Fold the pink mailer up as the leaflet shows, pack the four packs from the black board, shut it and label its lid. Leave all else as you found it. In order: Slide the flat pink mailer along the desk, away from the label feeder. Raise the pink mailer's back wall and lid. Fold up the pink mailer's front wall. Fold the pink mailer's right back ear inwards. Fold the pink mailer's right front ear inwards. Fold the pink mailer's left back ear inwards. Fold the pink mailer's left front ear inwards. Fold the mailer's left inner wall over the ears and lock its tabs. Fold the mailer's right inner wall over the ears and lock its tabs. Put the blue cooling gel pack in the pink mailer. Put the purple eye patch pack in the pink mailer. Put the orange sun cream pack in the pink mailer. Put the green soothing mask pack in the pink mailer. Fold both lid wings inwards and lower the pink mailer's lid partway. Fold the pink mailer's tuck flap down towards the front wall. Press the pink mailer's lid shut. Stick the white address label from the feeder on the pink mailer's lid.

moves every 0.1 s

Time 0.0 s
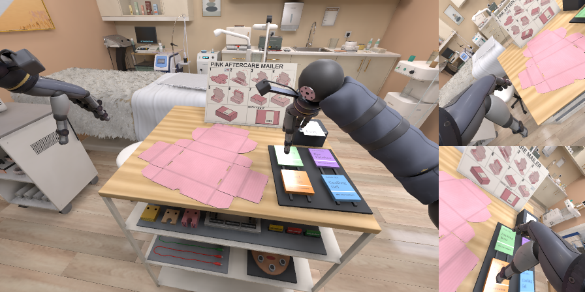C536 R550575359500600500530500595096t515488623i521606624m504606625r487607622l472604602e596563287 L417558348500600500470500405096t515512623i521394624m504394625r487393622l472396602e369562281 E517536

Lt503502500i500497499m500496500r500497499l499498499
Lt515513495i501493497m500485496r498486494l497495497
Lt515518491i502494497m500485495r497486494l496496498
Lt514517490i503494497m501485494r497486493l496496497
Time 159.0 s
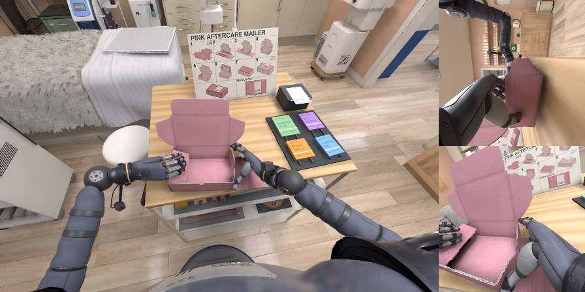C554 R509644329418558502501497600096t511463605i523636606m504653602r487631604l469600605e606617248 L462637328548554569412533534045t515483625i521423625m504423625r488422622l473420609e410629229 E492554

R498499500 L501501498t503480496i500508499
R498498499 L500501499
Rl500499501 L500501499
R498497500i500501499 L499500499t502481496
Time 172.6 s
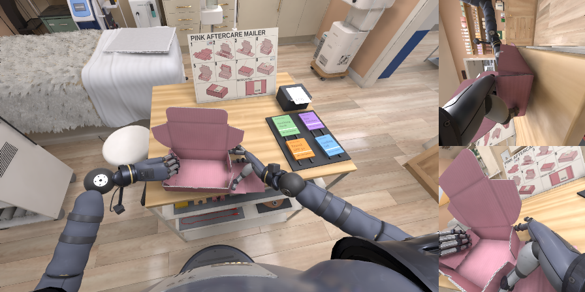C554 R508644329411545501499496600096t513463606i521610622m504653602r487631604l477582608e609614250 L456643331526562574403516520017t514470624i520436625m503441626r487443622l473442609e408629227 E492554

Ri502506497 Lt506465485r500505498
Ri501506497l495503500
Ri500506497l494497502
Ri498505497l494493503
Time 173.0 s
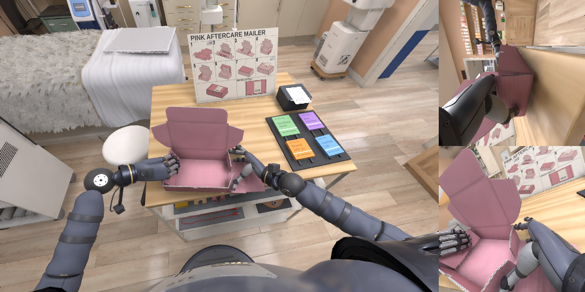C554 R508644329411545501499497600096t513463606i523614621m504653602r487631604l476587607e609614250 L456643331526562574403516520017t514471624i520436625m503441626r487444622l473442609e408629227 E492554

Ri498499500l493493503 L499499500m502515493r501502499
Ri499496502l493492503
Rl494491502
Ri501499500l494491502 Li500514495r501504498
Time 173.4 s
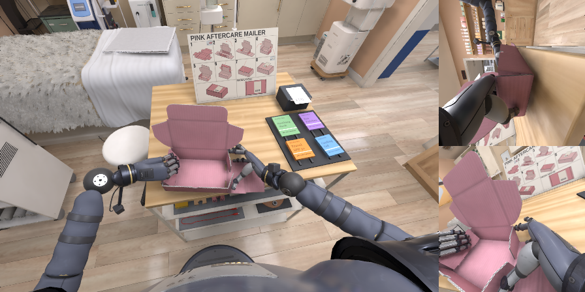C554 R508644329411546501499496600096t513463606i521610622m504653602r487631604l476583610e609614250 L456642330526562574403516520017t514471624i520436625m503441626r487444622l473442609e408629227 E492554

Rl495494501
Rl495499499
Ri500499500l495504498 L500499500500500499500
Ri500498501l496504498 L499499500500500497500
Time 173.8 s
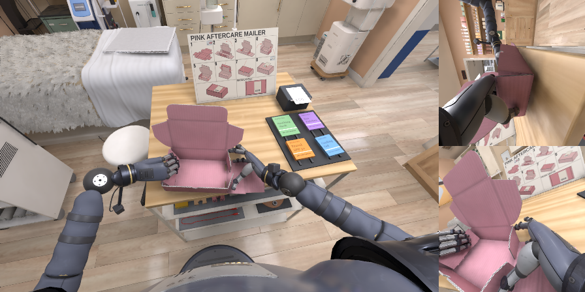C554 R508644329411546501499496600096t513463606i522609622m504653602r487631604l476583609e609614250 L456642330526562574403517520017t514471624i521436625m503441626r488444622l473442609e408629226 E492554

Rl496506498 L499499501500499496500
Ri499495502l496505499 L499500501500499495500
Ri499494502l496501501 L499499500500500495500
Ri499494502l495494503 L499499500500500496500t508465485r500505498
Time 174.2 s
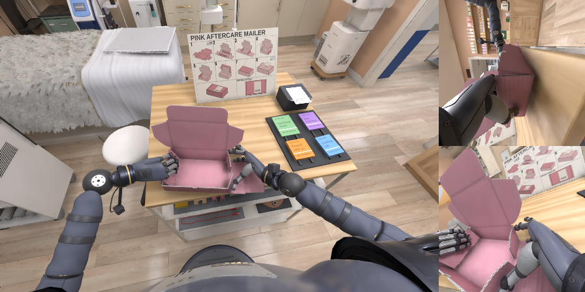C554 R508644329411545501499497600096t513463606i521607624m504653602r487631604l476586607e609614250 L456642330530560574405522520017t513471624i521436625m503440626r488443622l473442609e409629226 E492554

Ri499494502l494493503
Ri499494502l494493503
Ri499495502l493493502
Ri500498501
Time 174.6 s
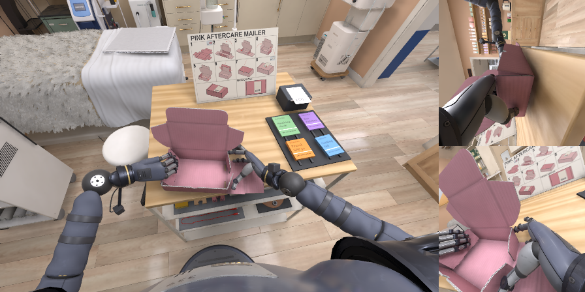C554 R508644329411546501499496600096t513463606i520602625m504653602r487631604l476582610e609614250 L456642331530560574405523520017t513471624i521437625m503440626r487443622l473442609e409629226 E492554

Ri501504499l493496500
Ri503513495l493501499 L501500500500500497500
Rl495504498 L500500500500500496500
Ri501508497l496505498 L500499500500499495500t510464484i499513496m502516492
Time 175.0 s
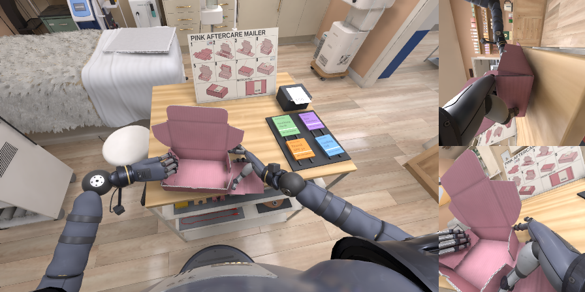C554 R508644329411546501499496600096t513463606i523612622m504653602r487631604l476583608e609614250 L456642330532560574405525520017t513471624i521437625m503440626r487442622l473442609e409629226 E492554

Ri499499500l497505499 L500499501500499495500
Ri499497501l497503500 L500499500501500495500
Ri499498501l497497502 L500499500501500495500
Rl496494503 L500499500500500496500
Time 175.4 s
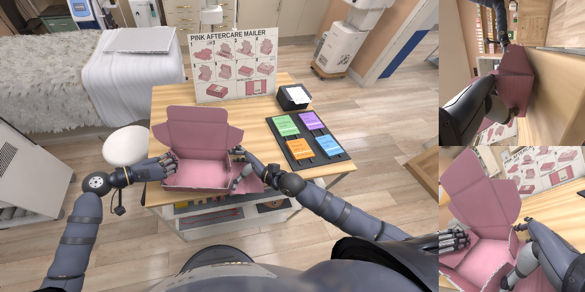C554 R508644329411545501499497600096t513463606i522609623m504653602r487631604l477586608e609614250 L456642330535557574407531520017t514471624i521437625m505440627r487442622l473442609e410629225 E492554

Ri499504498l494493503
Ri500502499l494492503 Li499512496r501508497
Ri500501500l493492502
Rl492495501 Lt509469488i499510497m499514494r501507497
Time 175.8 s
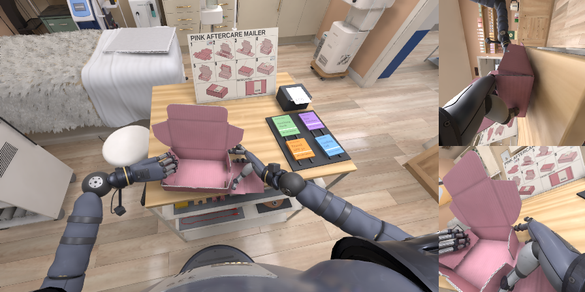C554 R508644329411546501499496600096t513463606i521610623m504653602r487631604l476582610e609614250 L456642331535557574407531520017t514471624i521437625m506440627r487441623l473442609e410629225 E492554

R499501499495500500500i500501500l491502499 L501500500501503498500t504486497i500504499m499506498r500503499
R499499499490500501500l492503499 L501501500501507498500t500501500i500499500m501500500r500499500
R500497500488500501500l494504498 L502502500500510498500t500501500i500498500m501498500r500498500l500498500
R500497501488500501500l497503498 L503503501500511498500t500502499i500497499m501497499r500496500l500496500
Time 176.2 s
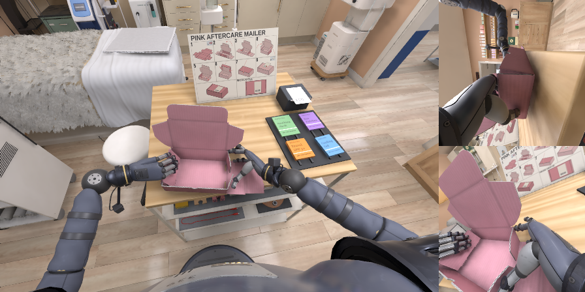C554 R508642329411545497499505600096t513463606i521609623m504653602r487631604l474586608e610613252 L456642330542556571410532528023t514475625i521435625m506438627r487441623l473442609e409629229 E492554

R500496501489500501500l500500499 L503503501501511499500t500501499i500497499m500496499r500495500l500495500
R500494501489500501500l502497501 L502502500501510499500t500505499i500490500m500488499r500486499l500488501
R500493501489499501500i501502499l502494502 L501502500500510499500t501508499i500485500m499487499r501488499l500488501
R500493501490499500500l499496502 L501502500500510500500t501508500i500486500r501490499l500488500
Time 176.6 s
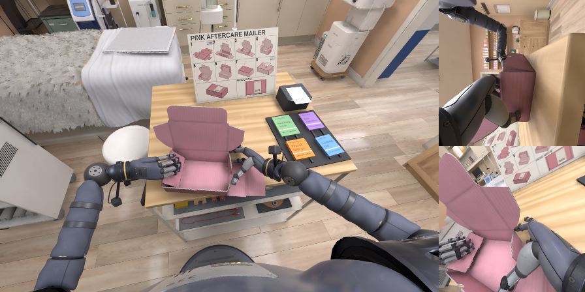C554 R508640329410542490499521598096t513463606i521609623m504653602r487631604l475584608e612610257 L458643330554555564416534542041t514481624i521423625m505427626r487428622l473430610e407628235 E492554

R500495501494500500500i500502499 L501502500500507500500t501503500i500490500r500495500l500491499
Rl498500500 L500501500t500499501m499499500
R500499500 Li500499500
R500499500500500500500 Lt500497500i500498500
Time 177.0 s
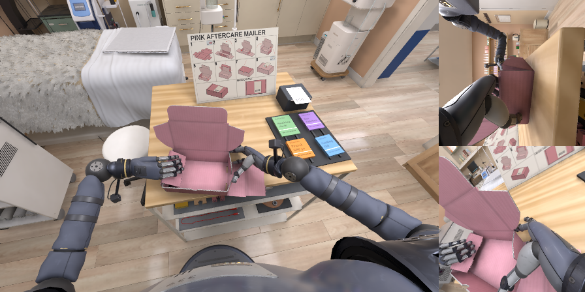C554 R508639329410542487499527596096t513463606i521608623m504653602r487631604l473582609e612610258 L458643330558555561418534547051t515485624i521414625m504424625r487423622l473422609e407628237 E492554

Lt501489498i500505500m500503499r500501500l500501500
R500500500t496502502i501507497l500495500 Lt501480496i500512500m500505499
Rt489508507i502506497l499489501 Lt502475494i500517499m500507498
Rt490508507i503506497l499490500 Lt500484496i500513499m500504499r500501500
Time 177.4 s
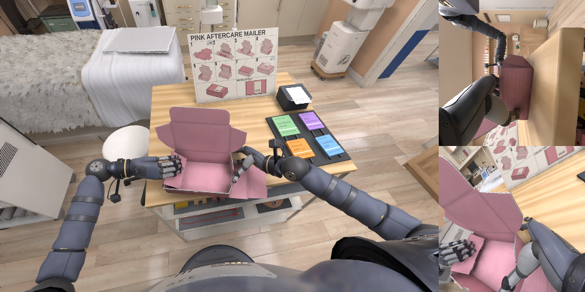C554 R508639329410542487499527596096t508466609i522612622m504653602r487631604l473577609e612610258 L458643330557555561418534547031t516471622i521421625m504428624r487424622l473422609e407628237 E492554

Rt492508506i502506497l500493500 Lt500493499i500508499m500504500r500505500l500505500
Rt494506503i501506497 Lt499502502i500503500m500504501r500507500l500507500
Ri501506497 Lt499504502i500501500m500503500
Ri501506497 Lt499504501m500502500r500504500l500504500
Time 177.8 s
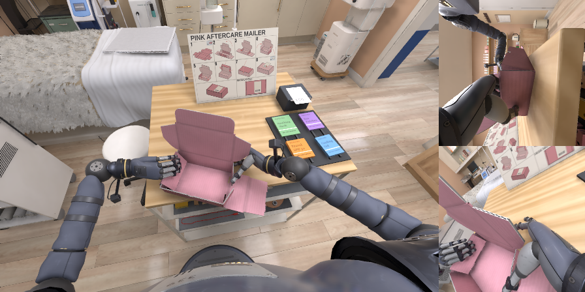C554 R508639329410542487499527596096t499475615i524615620m504653602r487631604l473570609e612610258 L458643330557555561418534547024t515468623i521426625m504432625r487430622l472428609e407628238 E492554

Lt500503501m500502500l500503500
Ri500506497 Li500499500m500501500r500502500
Ri500506496
Ri500506496 Lt500512501i500498501m500491500r500491500l500490500
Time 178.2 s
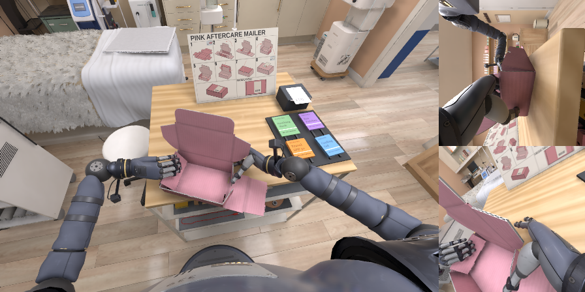C554 R508639329410542487499527596096t498476615i524621617m504653602r487631604l473570609e612610258 L458643330557555561418534547028t515471624i521425625m504432625r487433622l472431609e407628238 E492554

Lm500489500r500490500
Ri501506496
Ri501506496 Li501501500m500498500
Ri501505496 Lm500502500
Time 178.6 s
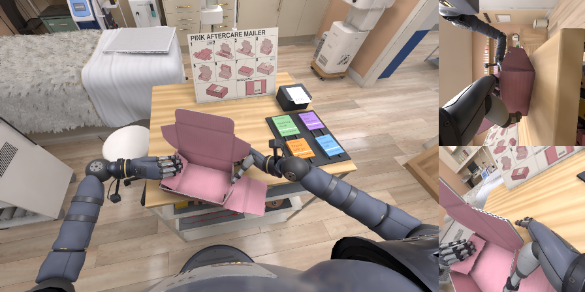C554 R508639329410542487499527596096t498475615i525627613m504653602r487631604l473570609e612610258 L458643330557555561418534547045t515482625i521422626m504421625r487423622l472421609e407628238 E492554

Ri500505496
R501499499i500505496 Li500502500
hold
Ri501505496
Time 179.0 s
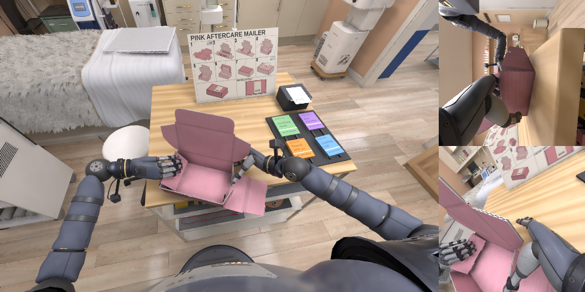C554 R508639329410542487499527596096t498475615i525632609m504653602r487631604l473570609e612609258 L458643330557555561418534547044t515483625i521423626m504424625r487423622l472421609e407628238 E492554

Ri501505495
Ri501505495
Ri500505495l500492500 Li500502499
Rl501487498
Ri500505495l501488498
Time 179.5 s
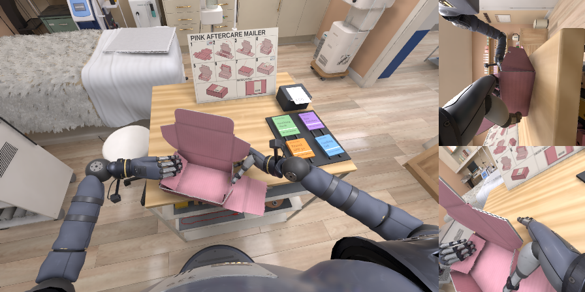C554 R508639329410542487499527596096t498475615i526637605m504653602r487631604l473562609e612609258 L458643330557555561418534547044t515483625i521424625m504424625r487423622l472421609e407628238 E492554

Ri501505495l503489497
Ri501504495l504489496
Ri501504495l504490495
Ri500504495l504490494
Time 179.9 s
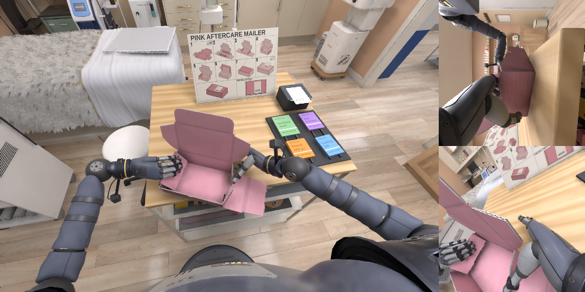C554 R508639329410542487499527596096t498475615i527640601m504653602r487631604l477548604e612609258 L458643330557555561418534547044t515483625i521424625m504424625r487423622l472421609e407628238 E492554

Rl504490494 Li500502500
Ri500504495l503491493
Ri501504495l503492493 Li500501501
Rl503492492
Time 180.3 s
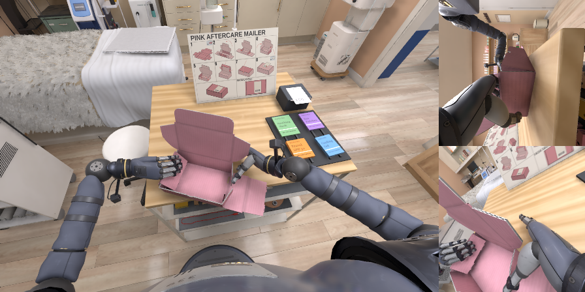C554 R508639329410542487499527596096t498476615i527644596m504653602r487631604l482536595e612609258 L458643330557555561418534547044t515483625i521424625m504424625r487423622l472421609e407628238 E492554

Ri500502498l503493492
Rl502494493
R502498498500502500500i500499501l501497494
R509491493500508500500i500498502l500498496
